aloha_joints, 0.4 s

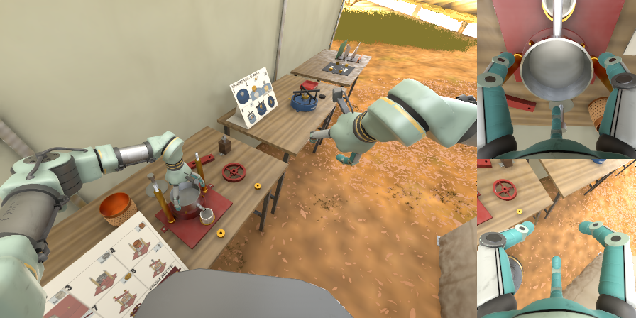R joints 98 50 -84 130 -153 106 -44, 530 -205 419, 67 2 -74, 0 -100 -2, 80, tips 0 -48 147, 41 24 147, -41 24 147. L joints 73 41 -93 82 -127 89 -162, 542 274 114, 0 0 -100, -100 -2 0, 139, tips 0 78 147, 67 -39 147, -67 -39 147. Torso joints 497. Base. Head 6 44. Camera 109 8 736, 72 7 -70, 10 -100 0
[1.272, 0.714, -1.619, 1.430, -2.222, 1.545, -2.823, 0.98, 0.000, 0.078, 0.147, 0.067, -0.039, 0.147, -0.067, -0.039, 0.147, 1.710, 0.872, -1.458, 2.274, -2.674, 1.858, -0.759, 0.56, 0.000, -0.048, 0.147, 0.041, 0.024, 0.147, -0.041, 0.024, 0.147, 0.497, 0.000, 0.000, 0.000, 0.099, 0.764]

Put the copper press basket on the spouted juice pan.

[1.444, 0.850, -1.595, 1.765, -2.336, 1.637, -2.582, 0.85, 0.000, 0.073, 0.147, 0.061, -0.035, 0.148, -0.062, -0.035, 0.148, 1.710, 0.872, -1.459, 2.275, -2.674, 1.859, -0.759, 0.56, 0.000, -0.048, 0.147, 0.041, 0.024, 0.147, -0.041, 0.024, 0.147, 0.497, 0.000, 0.000, 0.000, 0.098, 0.764]
